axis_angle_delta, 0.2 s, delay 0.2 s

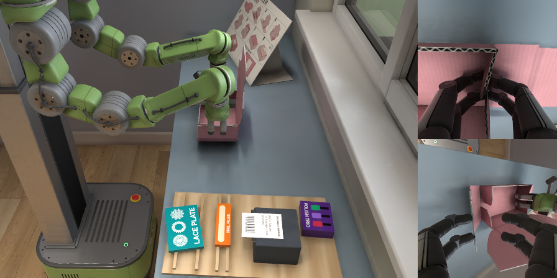R 511 -105 880, 1 54 -84, 1 84 54, 46, tips 18 -31 131, 18 31 131, -18 31 131, -18 -32 131. L 520 159 755, 3 -1 -100, 2 100 -1, 0, tips 18 1 143, 18 -13 143, -18 -7 139, -18 7 139. Base. Camera 501 -1108 1623, -1 77 -64, 100 1 0

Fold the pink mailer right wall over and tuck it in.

right position: 0.0 -8.4 -5.3; rotation: -0.78 0.61 0.13 0.7; gripper: 4.6; thumb: 0.0 0.0 0.0; index: 0.0 0.1 0.0; middle: 0.0 0.0 0.0; ring: 0.0 0.0 0.0
left position: 0.0 0.0 -0.9; rotation: 0.29 0.94 0.17 0.5; thumb: 0.1 -1.0 -0.6; index: 0.0 1.4 -0.5; middle: 0.0 1.5 -0.8; ring: 0.0 -1.4 -0.7
base: 0.0 0.0 0.0
